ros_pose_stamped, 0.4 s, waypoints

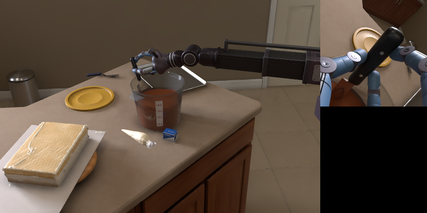R 385 883 244, 34 88 -33, 94 -33 8, 32, tips 0 -18 148, 24 18 149, -21 12 147. Camera -1053 807 904, 86 -1 -51, -3 -100 -4
pose: {position: {x: 0.3847, y: 0.8827, z: 0.2439}, orientation: {x: -0.649, y: -0.492, z: -0.492, w: 0.307}}
gripper: {position: 0.0323}
thumb: {thumb_x: 0.0000, thumb_y: -0.0184, thumb_z: 0.1484}
index: {index_x: 0.0242, index_y: 0.0175, index_z: 0.1490}
middle: {middle_x: -0.0206, middle_y: 0.0125, middle_z: 0.1471}

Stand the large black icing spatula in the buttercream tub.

pose: {position: {x: 0.3846, y: 0.8832, z: 0.2038}, orientation: {x: -0.645, y: -0.489, z: -0.498, w: 0.311}}
gripper: {position: 0.0175}
thumb: {thumb_x: 0.0000, thumb_y: -0.0012, thumb_z: 0.1406}
index: {index_x: 0.0232, index_y: 0.0099, index_z: 0.1480}
middle: {middle_x: -0.0110, middle_y: -0.0047, middle_z: 0.1401}
